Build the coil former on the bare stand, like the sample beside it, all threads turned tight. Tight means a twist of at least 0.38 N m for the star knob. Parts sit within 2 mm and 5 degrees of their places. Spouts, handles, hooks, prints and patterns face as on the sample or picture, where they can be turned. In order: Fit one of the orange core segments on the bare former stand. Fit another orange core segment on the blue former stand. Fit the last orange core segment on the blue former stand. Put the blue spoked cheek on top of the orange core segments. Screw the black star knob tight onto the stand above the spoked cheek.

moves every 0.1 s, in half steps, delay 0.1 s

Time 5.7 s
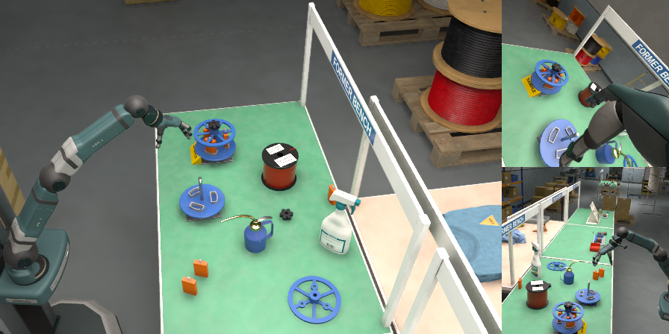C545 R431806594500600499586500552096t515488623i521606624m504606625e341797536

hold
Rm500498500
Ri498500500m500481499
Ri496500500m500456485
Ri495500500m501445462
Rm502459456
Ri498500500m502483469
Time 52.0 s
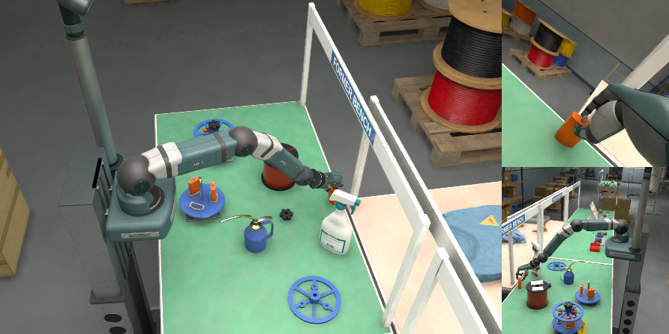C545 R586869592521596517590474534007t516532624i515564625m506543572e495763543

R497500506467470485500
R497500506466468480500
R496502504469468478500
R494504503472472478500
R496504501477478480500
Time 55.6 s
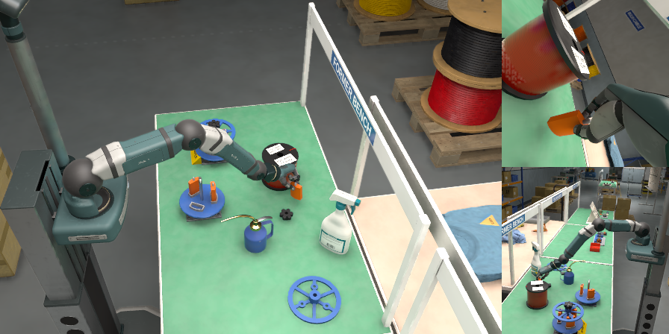C545 R547862590546588492562474574006t515532624i515563625m507545563e456756543

hold
hold
hold
hold
R499486499
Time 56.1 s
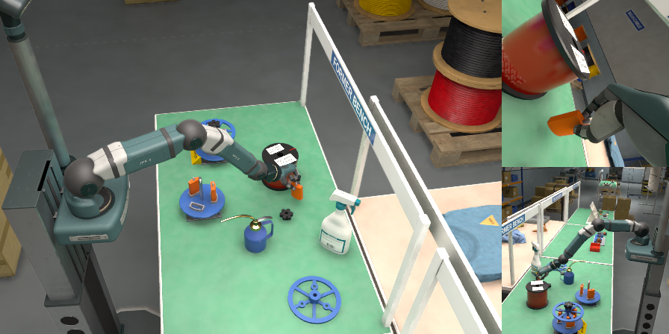C545 R548862590546589492562474574006t515532624i515563625m507545563e456756543

R493466493
R474446480
R454436464500502500500
R430446443500504500500
R409464427
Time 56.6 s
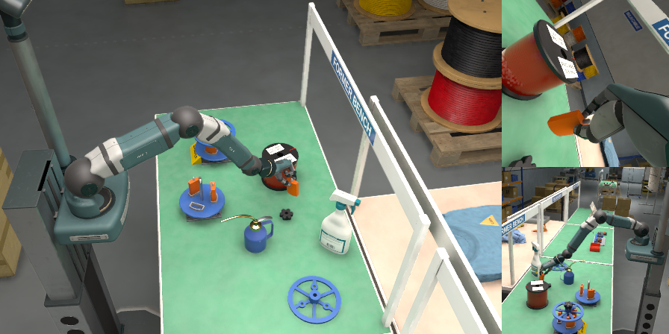C545 R540850584546588492563474573006t515532624i515563625m507545563e454742541

R399480420499504501500
R396494420499504501500
R391500432
R385502443499500501500
R377502460497496503500
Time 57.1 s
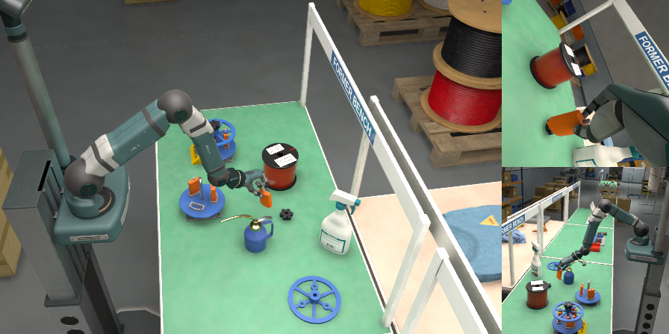C545 R512847565546588491564474572006t515532624i515563625m507545563e448723535

R371502477497490503500
R371502497497486500500
R371502514497480500500
R373502526499476501500
R374502536499474501500
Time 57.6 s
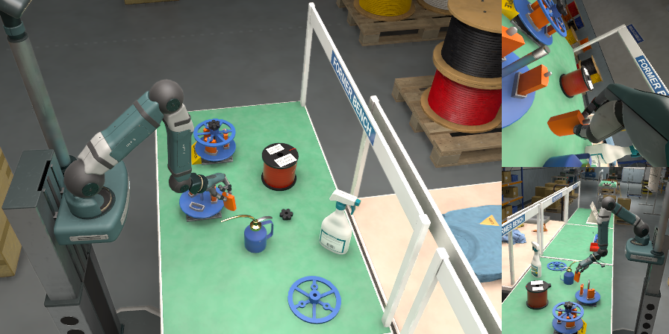C545 R473847564547588496553476581006t515532624i515563625m507545563e440718543

R381506538499472501500
R396512535499474501500
R421522526499478501500
R445526519500484500500
R470524510
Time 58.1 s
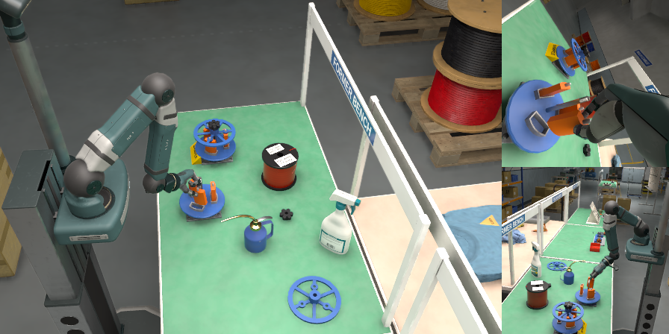C545 R450850571547588504536477591006t515532624i515563625m507545563e434721554

R487518504
hold
R499502501
R500500503500500500500
hold
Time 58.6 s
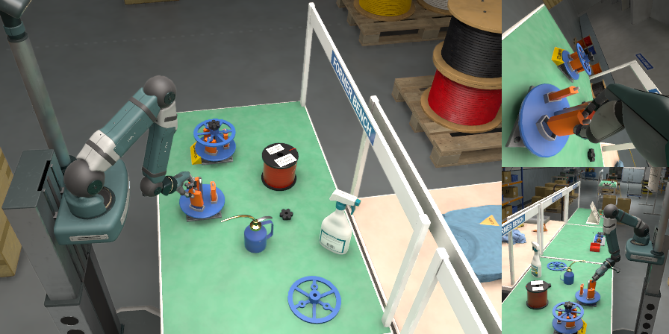C545 R448853572546589505534477591006t515532624i515563625m507545563e434727558

hold
hold
R501502499499502504500
R503504500499504507500
R504504501499504507500
R504504501497504509500
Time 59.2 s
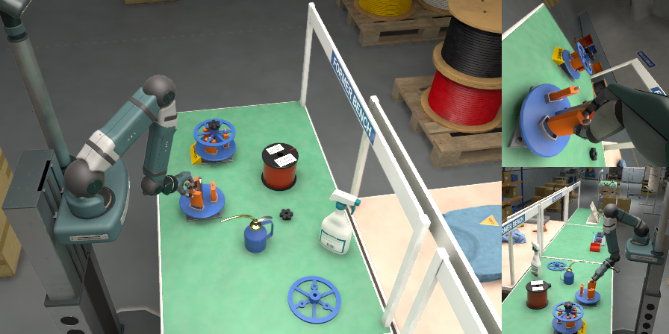C545 R448854572543590504536479591006t515532624i515563625m507545563e433725558

R504504501497504509500
R503506500499504507500
R500512500499502504500
R500516500
R499516501
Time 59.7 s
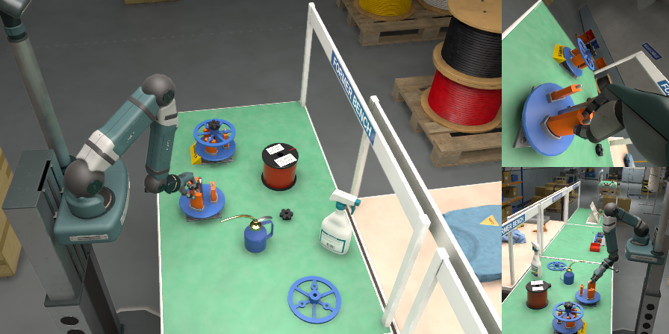C545 R449856572538592501540482590006t515532624i515563625m507545563e433725557

R499514501t501507498i501495499
Rt500502500i500498500
R500502500t500499500i500501500
Rt500497500i500503500
Rt500497500
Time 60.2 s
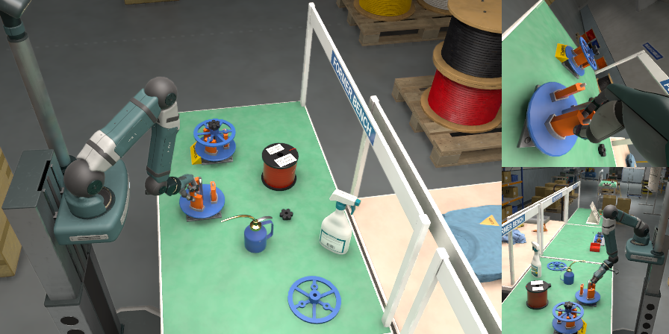C545 R449859573538593501539483590008t515531624i515564625m507545563e434728559

hold
Rt500497500m500499504
Rt500497500m500499507
Rm500499507
Ri500501500m500498504
Rm500499503
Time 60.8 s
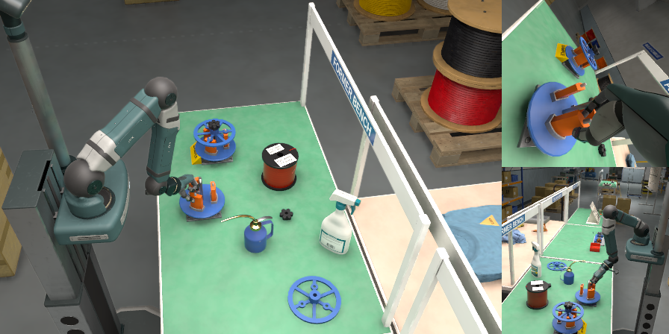C545 R449859573538593501539483590013t515527624i515567625m507543569e434728559

hold
Rm499500502
R500498500m499501502
R503488497
R508474491500504500500
R525456477501512501500m500501501
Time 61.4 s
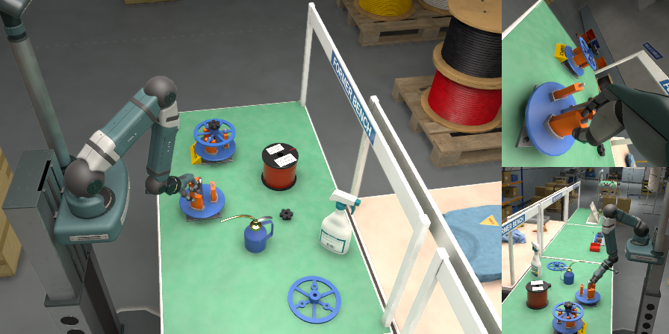C545 R449857572538592501540483590014t515527624i515568625m506543573e434727558

R545442460501522504500
R563438444503530506500
R574438436504536507500t501493500i500506500
R582438431506538508500t501486500i500513500
R583438430506538508500t500487500
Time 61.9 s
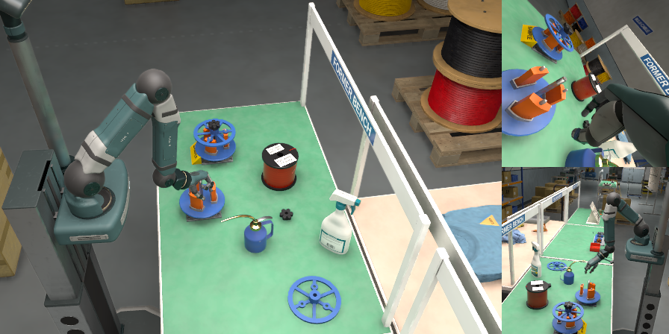C545 R464841559532595495562483576019t515523624i516571625m506543574e434709541

R583440427509540508500
R584442426509540508500
R586450424509540508500t500499500
R588458422511540508500
R591470419511540508500
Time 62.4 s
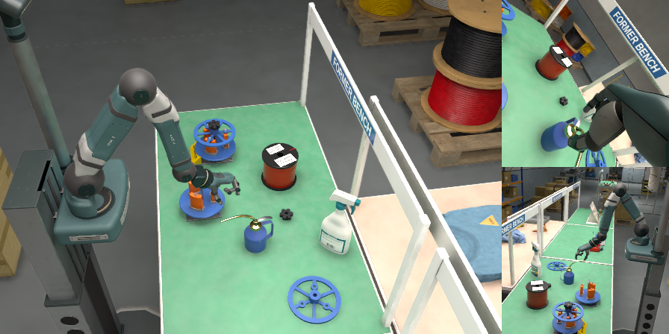C545 R486826540521597494587484546035t515512624i515581625m506543574e428695520

R593482414511538508500
R594496413513538507500
R594510413513536507500
R591526416513536507500
R590538417513534504500
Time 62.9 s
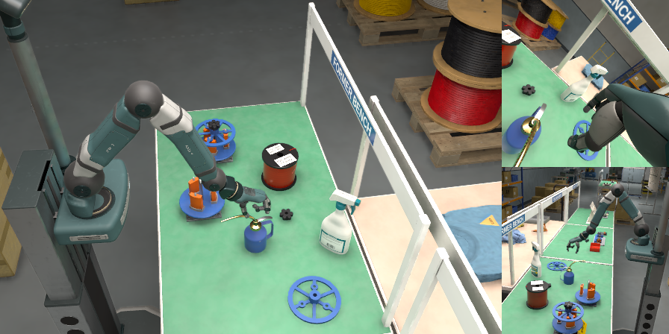C545 R513826517511599501599489507035t515512624i515581625m506543574e436700507

R586550419513532504500
R580560422513530504500
R579568426511528503500
R577572427511526503500
R576576429511526503500
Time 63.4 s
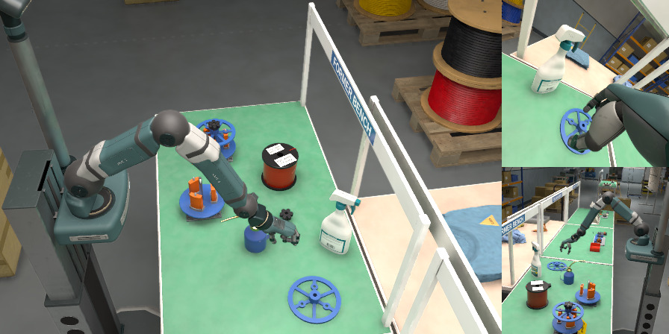C545 R533840499508599510598494480035t515512624i515581625m506543574e449714500

R574578430510524501500
R572582433508522500500
R566586436508520500500
R555586447506516500500
R542582460504510499500
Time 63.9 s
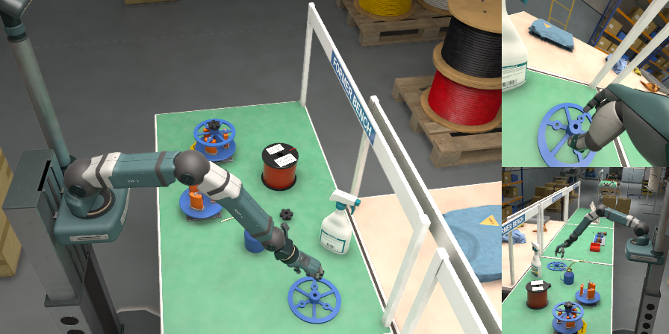C545 R554863480508598518591500459035t515512624i515581625m506543574e463747489

R525568474501506499500
R513552487501504499500
R504534496
R501520499
R500510500
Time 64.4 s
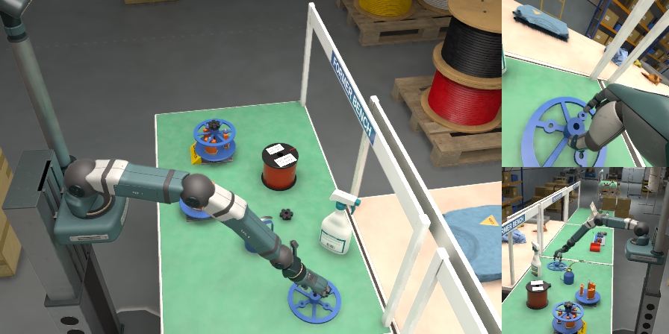C545 R558875477509598519590501456035t515512624i515581625m506543574e464761488

R500506500
hold
hold
hold
R500512500
R501526501t500505500i500495500
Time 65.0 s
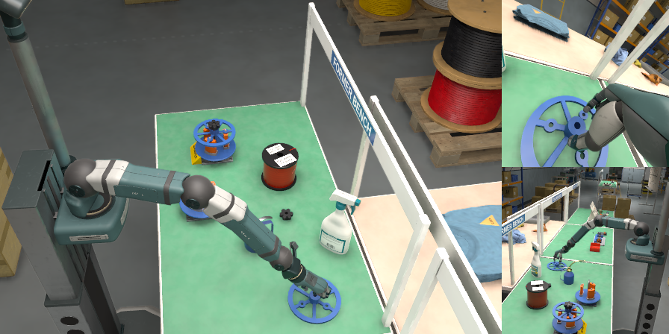C545 R558876476509598519590500456035t515512624i515581625m506543574e464763488

R501532501
R500528500t500505500i500495500
Rt500504500i500496500
R500504500t500504500i500496500
Rt500504500i500496500
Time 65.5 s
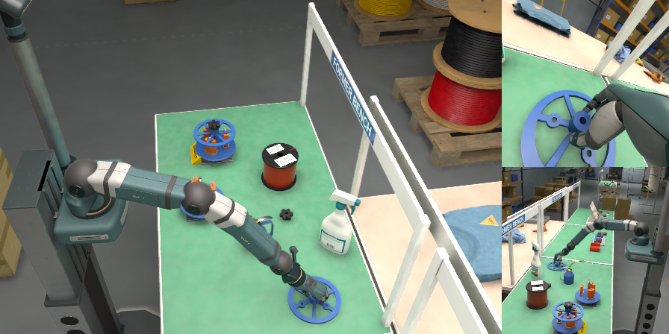C545 R558882477509598519590500456026t515518624i515575625m506543574e464769488

Rt500504500i500496500
Rt500504500i500496500
Rt500502500i500499500
Rt500506499i500494499m500500499
Rt501511498i501490498m500500497
R500498500t501512497i501488497
R499486501t501514497i501487497m500500497
R497468503m500500497
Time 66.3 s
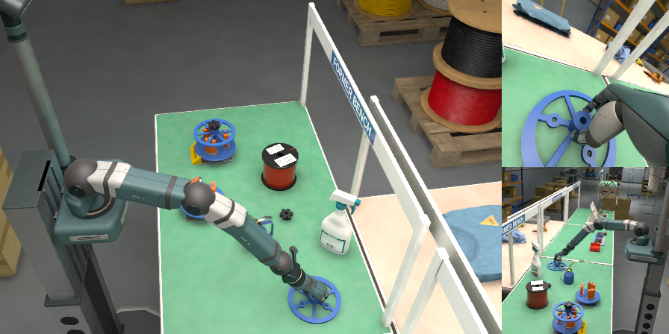C545 R558882477509598519590500456020t515522624i515571625m506544572e464769488

R489440511500498500500m500500497
R478416523500496500500m500500497
R464402537500494500500
R451400550500494500500m500500497
R444402560501492501500
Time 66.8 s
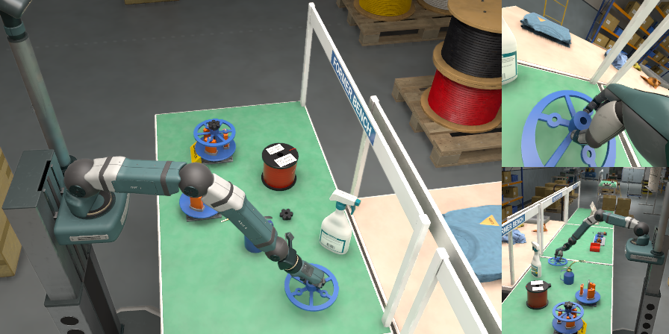C545 R552862483509598519591499459020t515522624i515570625m506544567e462742491

R438406566500490503500m500500497
R435410568500488503500
R434414573501488501500
R434416573501488501500m500501499
R433418574500486503500
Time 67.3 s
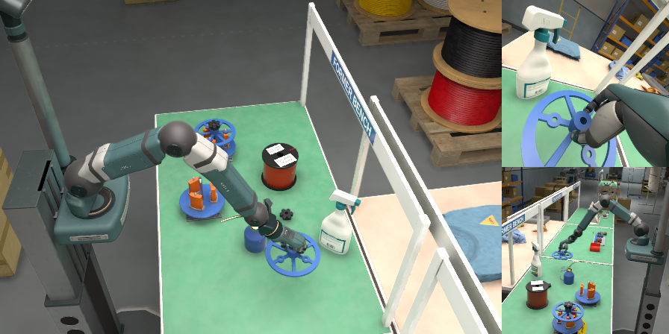C545 R537840498508598519594499467020t515522624i515570625m506544564e452718498

R430424577500486503500
R426430581501484501500
R423438584500482500500
R420446587501480501500
R417456593501480501500
